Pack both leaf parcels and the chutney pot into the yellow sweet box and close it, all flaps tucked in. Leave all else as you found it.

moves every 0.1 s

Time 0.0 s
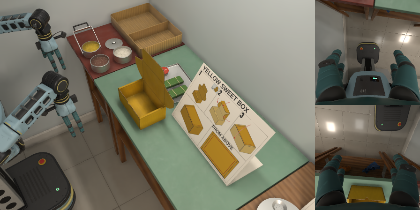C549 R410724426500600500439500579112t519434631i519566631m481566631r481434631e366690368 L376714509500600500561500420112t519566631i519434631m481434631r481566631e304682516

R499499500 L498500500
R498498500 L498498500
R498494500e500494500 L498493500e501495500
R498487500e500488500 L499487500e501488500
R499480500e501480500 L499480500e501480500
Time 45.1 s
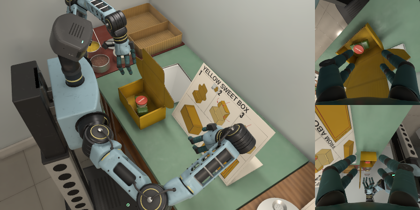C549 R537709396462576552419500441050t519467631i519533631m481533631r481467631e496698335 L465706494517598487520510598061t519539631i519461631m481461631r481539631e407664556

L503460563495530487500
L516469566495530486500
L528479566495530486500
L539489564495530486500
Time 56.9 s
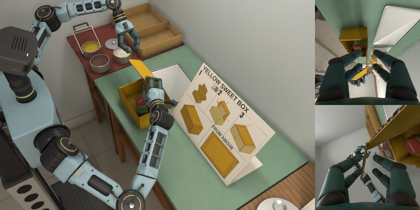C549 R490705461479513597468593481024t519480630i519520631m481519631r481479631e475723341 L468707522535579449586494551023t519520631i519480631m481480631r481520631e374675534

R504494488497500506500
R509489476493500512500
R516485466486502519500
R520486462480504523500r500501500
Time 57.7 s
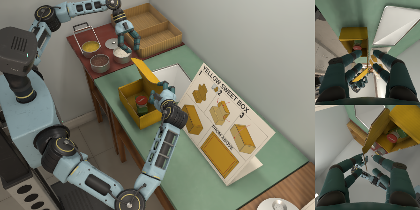C549 R501702447478541588435562455024t519480630i519520631m481520631r481480631e478710338 L468707522535579449586494551023t519520631i519480631m481480631r481520631e374675534

R529511492460513521500
R528511493460513520500
R524510494464512517500
R520508495470510514500
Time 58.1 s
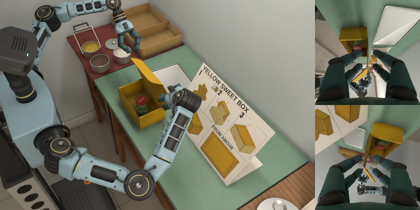C549 R511706444475569568419523447024t519480630i519520631m481520631r481480631e485702351 L468707522535579449586494551023t519520631i519480631m481480631r481520631e374675534

R512505497480507509500
R506503498
hold
R499500499498500500500
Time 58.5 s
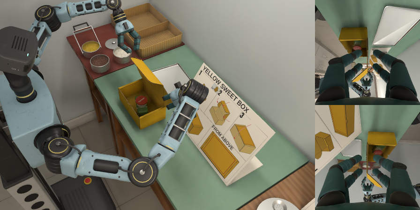C549 R514708443473578557414507449024t519480630i519520631m481520631r481480631e487698357 L468707522535579449586494551023t519520631i519480631m481480631r481520631e374675534

hold
R499500500
hold
hold
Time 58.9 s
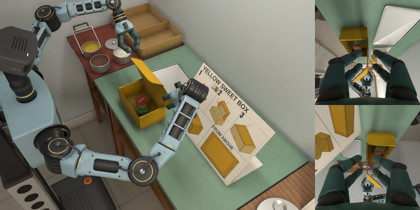C549 R514708443473579556414507449024t519480630i519520631m481520631r481480631e487698358 L468707522535579449586494551023t519520631i519480631m481480631r481520631e374675534

R496509507t500504500i500495500m500496500r500505500 L504510493500500501500t500494500i500504500m500505500r500495500
R493519515500501501500 L508521486
R490528521499501502500 L512530481t500494500i500504500r500495500
R490529523499502502500t500504500i500495500m500496500r500505500 L513532480499499501500t500494500i500504500m500505500r500495500
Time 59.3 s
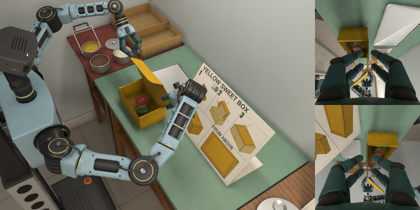C549 R513713447473579556414506449017t519483630i519516631m481516631r481484631e487700359 L470712519535579449586495551014t519514631i519484631m481484631r481516631e376676534

R492522517i500495500m500496500r500504500 L510524484t500494500i500504500m500505500r500495500
R494513510t500504500r500504500 L505514490t500494500i500504500r500495500
Rt500504500i500495500m500496500r500505500 L501505495t500494500i500504500m500505500r500495500e503497498
R496502500500503500500i500495500m500496500 L498502497500497500500t500495500i500504500m500505500r500495500e498498500
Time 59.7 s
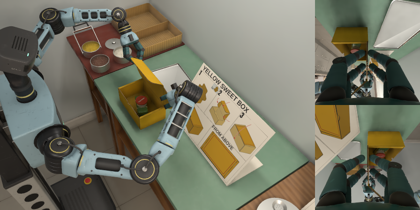C549 R511719451472579555413504450009t519487631i519512631m481513631r481488631e487702361 L473719515534579449585496552005t519508631i519487631m481488631r481511631e377678534

R493501498500512500500t500504500m500496500r500505500 L495500495500488500500t500498499i500504500m500505500r500495500e485494502
R488500496501524500500t500504500i500495500m500496500r500505500 L490501491500476500500t500500499i500505500m500499500r500495500e471493505
R482500494502536500500i500496500m500496500r500505500 L486501486499464499500t500495498i500504498m500504498r500496498
R477500494502544501500t500499500i500499500m500501500r500501500 L484501482498455498500t500490496i500509495m500512494r500491495
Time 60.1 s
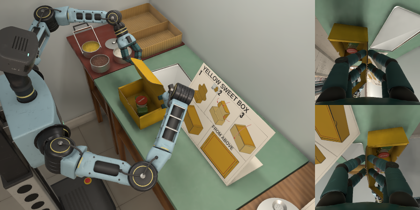C549 R509719451485579560405505471000t519490631i519507631m481510631r481493631e485703353 L471719514545579458572496569000t519507631i519491631m481490631r481506631e369675535

R474501497503549502500t500505498i500493497m500493497r500506497 L485501478498451498500t500485493i500515492m500520490r500485491
R473501501503551502500t500510495i500487493m500486493r500513493 L488500475497449498500t500485493i500516492m500521490e477480495
R474501505503552502500t500514493i500483490m500481490r500517490 L491500474496448498500m500520490e495481493
R475500510503552502500 L496500473496447497500t500487494i500516492e513476489
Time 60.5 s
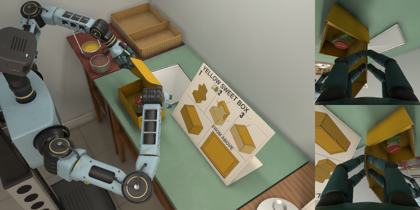C549 R502720450519578560403504525000t519491630i519505630m481508630r481494631e483702345 L467720507561578487525496597000t519505631i519491630m481492631r481505630e360669534

R477500513504552501500 L500500474497446497500e532472484
R479499516504551501500t500512495m500484492r500517491 L503499475498448497500e546475481
R484498514503542500500 L505499480499458497500e547486483
R489498512502531500500 L507500482499470498500e546515496
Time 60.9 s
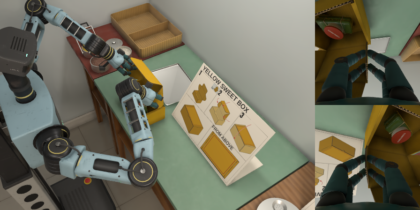C549 R496720454547576544431501572000t519491630i519505630m481507630r481493630e487701359 L468720500561577520470499595000t519505631i519491630m481492631r481506630e371662529

R492498509501523499500 L506499486500478498500e545556510
R493498508501518500500 L504498490499481498500m500517491r500484492e544585514
R493498507500517500500 L503498495499482498500e543595506
R494499507500515500500 L502499498499482499500i500518491m500515492r500482491
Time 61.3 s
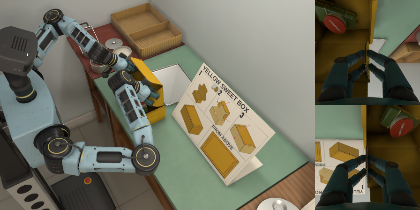C549 R494720456556576533450500587000t519492630i519505630m481507630r481493631e488700369 L469719496556576533450500586000t519504631i519490631m481494630r481508630e385681532

R495499505500511500500e500498520 L500500499499486500500e528562491
R498500502500504500500 L498501501499494500500
R502500494499488500500 L494501506500511501500
R507500488498471499500 L492501513501528501500
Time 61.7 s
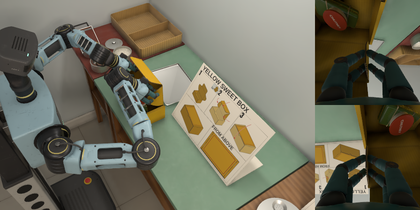C549 R494720457558576530455499589000t519492630i519505630m481507630r481493631e488699372 L470720497554576536443501582000t519504631i519490631m481493631r481507630e390696531

R512499483498458499500 L490500519502541501500
R515498482498452498500 L491499522502547501500
R516498484499453498500 L494499522502547501500
R516498487500459499500 L496498520501541500500
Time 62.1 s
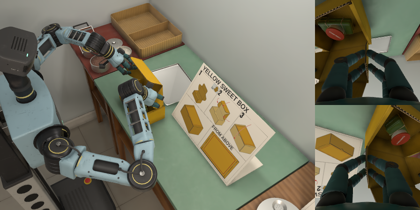C549 R497720453541577549422502563000t519492630i519505630m481507630r481493631e485701352 L467720502562577513481499598000t519504631i519490631m481493631r481507630e371699538

R511498491500472499500 L498498514501528499500
R507498495
Li500519490m500518490
hold
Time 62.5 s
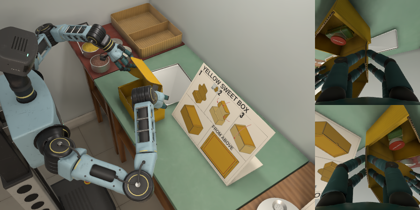C549 R500720451525577559407503536000t519492630i519505630m481508630r481494630e483702346 L467720506564577494512497599000t519504631i519490631m481492631r481506630e365700539

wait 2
Rt500508497i500487494m500487494r500513494 Lt500491496i500514493m500514493r500488494
Rt500503499i500496498m500495498r500504498 Lt500497499i500505498m500505498r500496498
Rt500499500i500501500m500501500r500499500 Lt500501500i500499500m500499500r500501500
Rt500497500i500503500m500503500r500497500 Lt500503500i500497500m500497500r500503500
Rt500495500i500505500m500505500r500495500 Lt500505500i500495500m500495500r500505500
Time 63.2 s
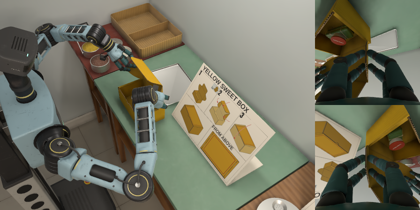C549 R500720451525577559407503536002t519490631i519507631m481510631r481492631e483702346 L467720506564577494512497599001t519506631i519488631m481490631r481508630e365700539

Rt500482500i500520500m500518500r500480500 Lt500520499i500482500m500483499r500518500
Rt500472500i500530500m500528500r500471500 Lt500529500i500472500m500473500r500528501
Rt500473500i500531500m500528500r500470500 Lt500532500i500470500m500471500r500530501
Ri500521500 Lt500521500i500482500
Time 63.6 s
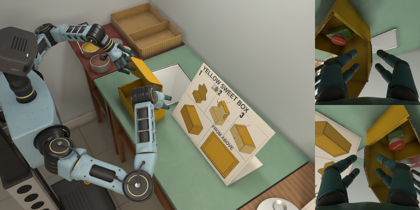C549 R500719451525577559407503536042t519469631i519527631m481528631r481473631e483702346 L467719506564577494512497599042t519528631i519470631m481473631r481527631e365700539

hold
hold
Rm500502500
R499498498500498500500 L498498501500502500500
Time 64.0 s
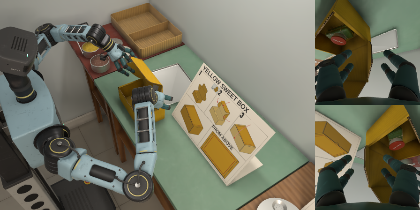C549 R500719451525577559407503536069t519458631i519543631m481542631r481458631e483702346 L467719506564577494512497599069t519543631i519458631m481457631r481542631e365700539

R502490491500491500500 L493490506500509500500
R506481483499484501500 L488481513500517501500
R510475479499480506500 L486475519495520504500
R512474480499482513500 L488474520489518507500
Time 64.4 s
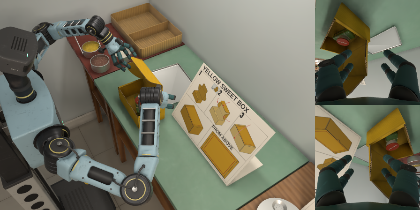C549 R502714446513578561402500521069t519457631i519543631m481543631r481457631e482700343 L464714510560578482528500596070t519543631i519457631m481457631r481542631e362699539

R513480488499493523500 L496480517480507512500
R512487497498505532500 L503487512473495517500
R511493503496514539500 L508493508468486522500
R510495506495519542500 L510495506466481524500
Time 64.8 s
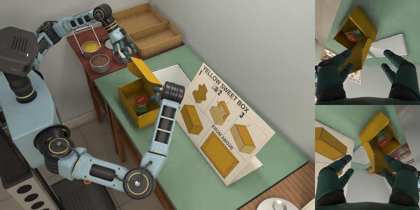C549 R506710445487579559409467525069t519457631i519543631m481543631r481457631e484699348 L464710514546579461521534592070t519543631i519457631m481457631r481542631e368698538

R510496506494521543500 L510497505465479525500
R509497506494522543500 L510498505465478526500
R509498506494522543500 L510498505465478526500
R509499507494522542500 L510498505465478526500
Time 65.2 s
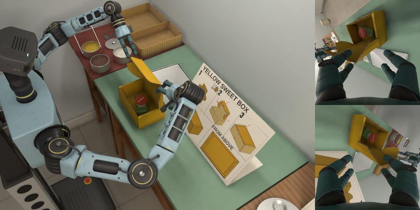C549 R509709447464572560443432547069t519457631i519543631m481543631r481457631e486700356 L468709515536571440485568572070t519543631i519457631m481457631r481542631e376698537

R510499507494522543500 L510498505465478525500
R509499506494522542500 L510499505466478525500
R508499505495519538500 L508499504469481522500
R506499504496516531500 L507499504474484519500
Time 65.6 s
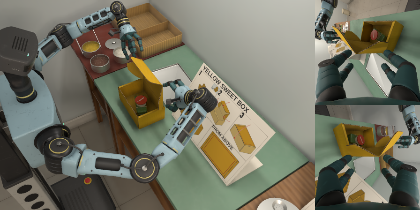C549 R512709449450556566490421560069t519457631i519543631m481543631r481457631e487701361 L471709516535556424452580536070t519543631i519457631m481457631r481542631e382700535

R503499502497511521500 L504499502483489512500
R501499501 L501499501491494506500
hold
hold
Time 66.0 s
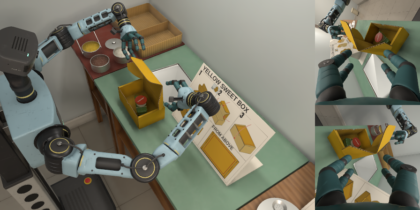C549 R512708450447550568506422562069t519457631i519543631m481543631r481457631e487702362 L472708517536550421443579524070t519543631i519457631m481457631r481542631e383701534

L499500499
hold
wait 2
R492500506501501499500 L504500491500502500500
R484501513501503499500 L509501483501504500500
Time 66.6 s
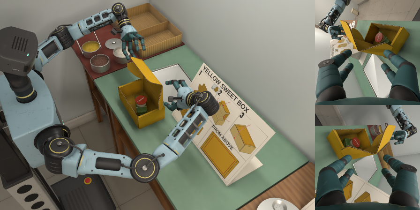C549 R511708451448550569506421562069t519457631i519543631m481543631r481457631e487703362 L473708516535550421443579524070t519543631i519457631m481457631r481542631e383701534

R477502519501504499500 L511502474501504499500
R473503520 L510503469501503499500
R472504519 L506504469
R474505516501501499500 L503505471
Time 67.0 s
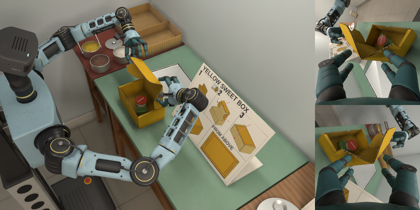C549 R504710458450550571507421561070t519457631i519543631m481543631r481457631e486705360 L476710507533550420445579527070t519544631i519457631m481457631r481542631e386702533

R477508512502500497500 L500507476501500498500
R480510508504500494500 L498510480503500494500t499499500
R480514501508500487500e494508478 L491513483507500486500
R477515494512500479500t499499501e491506466 L483515484511500478500
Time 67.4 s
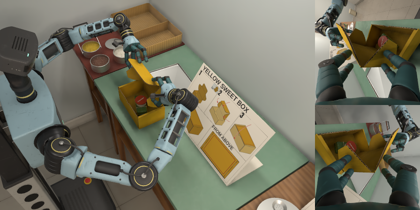C549 R498713460455551574500418557070t519457631i519543631m481543631r481457631e485707357 L475713500537551423452582531070t518543631i519457631m481457631r481542631e382704534

R474517489514500475500e487507458 L476517484513500475500
R471519486513500476500 L473519484513500476500
R472520486509499483500 L473520485509501483500
R474522487505499491500i500498500 L475521486505501490500
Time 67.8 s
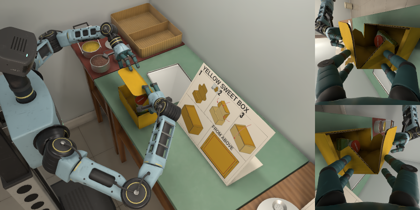C549 R489719456468550580479413546073t518456632i519545631m481543631r481457631e481709343 L467719496550550429472587542071t518543631i519455631m481457631r481542631e367709537

R477521489i500497500m500498500r500503500 L478521488t501500500i500502500
R480519490t501505500i500490500m500490500r500510500 L481519490
R486513493 L486513493i500503500
R493507496500500500500t501506500i500490500m500491500r500508500
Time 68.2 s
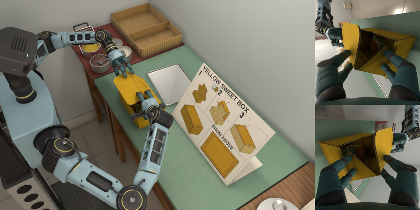C549 R484725453468550581478413544067t518459632i519542631m481535631r481465631e478709337 L462725493551550430475587543071t519543631i519456631m481457631r481542631e359710537

R497503499t500507499i500489499m500493499r500507499 Li500503500
Rt500507499i500488499m500494499r500507499 Li500503500
Rt500505499r500505499 Lt500499500
Rt500501500i500492500m500499500r500501500 L500500499
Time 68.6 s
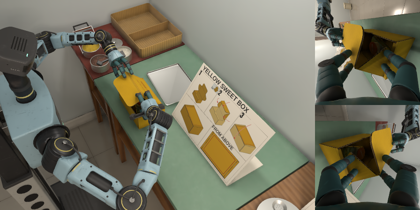C549 R483725453468550581478413545059t519464631i519540631m481531630r481469630e477710336 L461725493551550429475587543069t519543631i519458631m481457631r481542631e358710537

Rt500498500i500494500m500501500r500499500
Ri500495500m500502500 Li500501500
R501498498500499499500t500501500i500490500m500498500r500503500 Lt500502500i500497500m500497500r500504500
R504492495499495497500t500502500i500489499m500496499r500505499 L499500500t500503500
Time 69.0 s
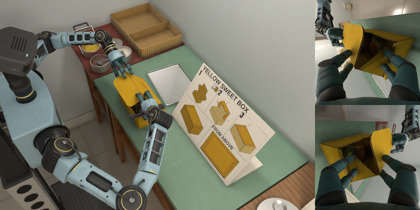C549 R483725453468550581477413544060t519463631i519539631m481531631r481468631e477710336 L462725493550550429474587543071t519544631i519457631m481456631r481544632e359710537

R507486494497490493500t500506500i500486499m500493499r500508499 L498501501t500503500i500496500
R508481495495482487500t500506500m500494499r500508499
R507479499493476482500t500507500i500490499m500494500r500506500 L498501501
R506479503492471478500t500506499i500491499m500494499r500506499
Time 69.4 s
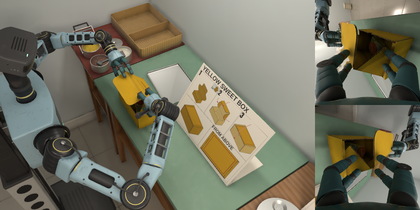C549 R486720451461559570456421542041t519470631i519527630m481524630r481476630e480708342 L461726493551550429474587543077t519546631i519453631m481455631r481546631e358710537

R503481505492471478500t500501500i500502501m500505501r500494501
R501487504494479484500 Li500502500
Rt500498501
hold
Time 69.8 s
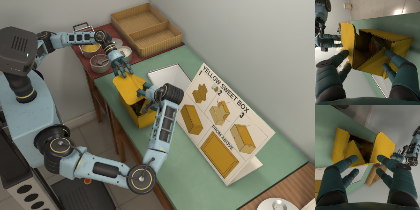C549 R487716452457570558436431535043t519470631i519529631m481529630r481471631e485705353 L461726493550550429474587543078t519546631i519452631m481455631r481546631e358710537

Li500504501
hold
hold
R499494504497490492500 Li500504500
R498488508494480485500 L500500500i500505500
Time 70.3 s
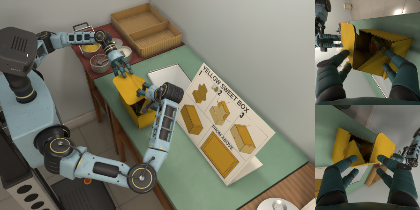C549 R487716452457571555433434534044t519470631i519530631m481530631r481470631e485704355 L461726493551550429474587543078t519546631i519452631m481455631r481546631e358710537

R496484512491472479500
R493484514490468476500
R490485516490466475500 Li500505500
R486488517490466474500
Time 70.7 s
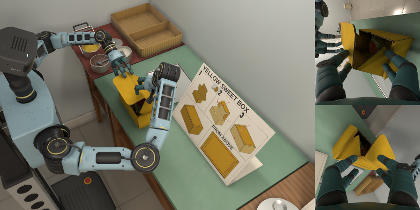C549 R485711456461586534412455513044t519470631i519530631m481530631r481470631e488696370 L461726493550549429474587543078t519546631i519452631m481455631r481546631e358710537

R482492519490466474500e494465547 Li500506500
R479496521490466474500e490461543
R475502523491466474500e487461540
R472507523491467475500e485466536 Li500507501
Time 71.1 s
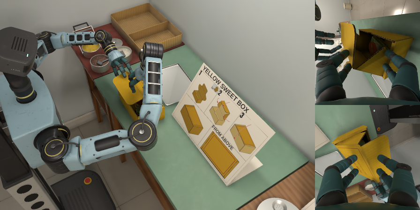C549 R479710462479597512404481480044t519470631i519530631m481530631r481470631e485685385 L461726493550550429475587543078t519546631i519453631m481455631r481546631e358710537

R472511521492471478500e484471533
R476512517494476482500e486479528
R483509511496485488500
Li500508500
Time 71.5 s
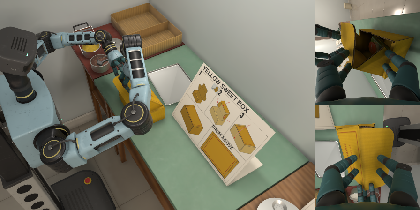C549 R472714469498600501411499454044t519470631i519530631m481530631r481470631e481677394 L461726494551549429475587543078t519546631i519453631m481455631r481546631e358710537

hold
R499500499500499499500
Li500508500
hold
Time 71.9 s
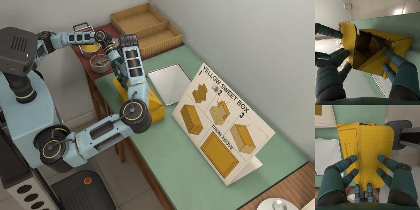C549 R471714469501600500412501452044t519470631i519530631m481530631r481470631e480676395 L461726493551549429475587543077t519546631i519454631m481455631r481546631e358710537

hold
R500502500499500502500
R501503500498500505500 L499499501i500508500
R502505500497500506500 L499495506
R502506499497500505500 L500490513
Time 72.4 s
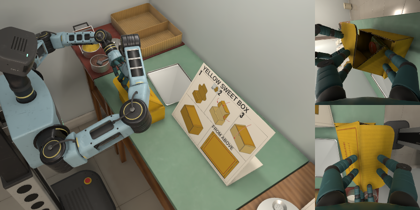C549 R472715469497600498412496452044t519470631i519530631m481530631r481470631e480677396 L461725494551550429474587543075t519546631i519455631m481455631r481546631e358710537

R501506499499500501500 L510490520500503497500
R500505499502500498500 L524494526500507493500
R500505498504500494500 L540501529500512490500i500502500
R500505498505500493500 L553509528499516487500i500500501
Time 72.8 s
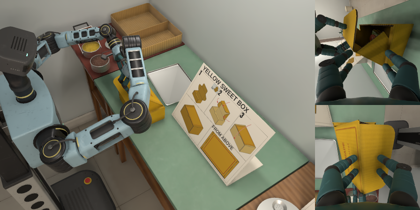C549 R472717469497600498412496452044t519470631i519530631m481530631r481470631e481678395 L465723501549547427480588543070t519546631i519460631m481455631r481546631e366712537

R500505498505500492500 L558515520499516487500i500496500
R499504498505500492500 L557520507499514488500i500494500
R499504498505500491500 L549524487500509492500
R498504498505500491500 L539526472501505495500
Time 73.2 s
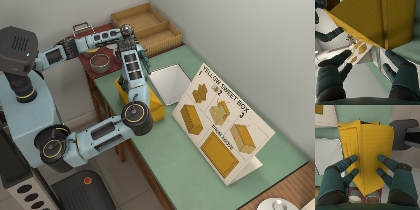C549 R472718469505600503413506452044t519470631i519530631m481530631r481470631e481678393 L483728507541540418500590543074t519546631i519457631m481455631r481546631e390714528

R498504498505500491500m500500501 L526522467
R499504498505500491500 L514515471
R499505499505500492500 L504508480
R499505499505500492500 L496503486
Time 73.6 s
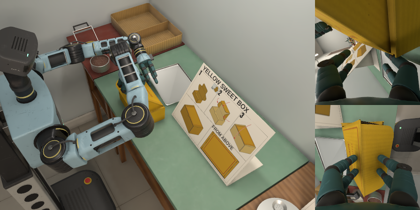C549 R472720469517598509414519453044t519470631i519530631m481530631r481470631e482677391 L492735498540539417504590544076t519547631i519455631m481455631r481546631e395716524

R500506499504500492500 L494501492
R500506499504500492500
R501507500505500491500
R501508500506500489500 Lt500499500
